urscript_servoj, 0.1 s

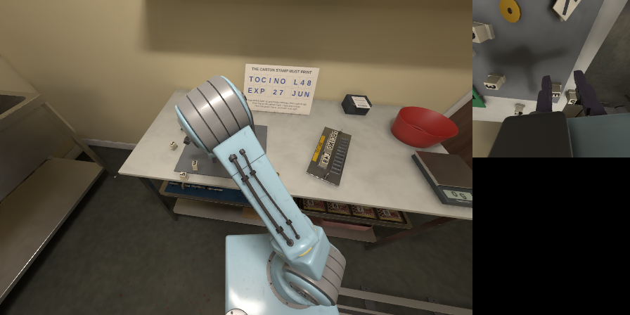R joints -53 38 -31 102 11 55 72, 495 267 892, 0 0 -100, -97 -23 0, 33. Torso joints 469. Base. Camera 16 182 1451, 63 -2 -78, -4 -100 0
servoj([-0.9293, 0.6638, -0.5449, 1.7861, 0.1947, 0.9570, 1.2537])
rq_move(139)
set_torso([0.469])
set_base([0.000, 0.000, 0.0000])

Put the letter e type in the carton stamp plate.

servoj([-0.9977, 0.7326, -0.5614, 1.6695, 0.2130, 1.0275, 1.3977])
set_base([0.000, 0.000, -0.0002])
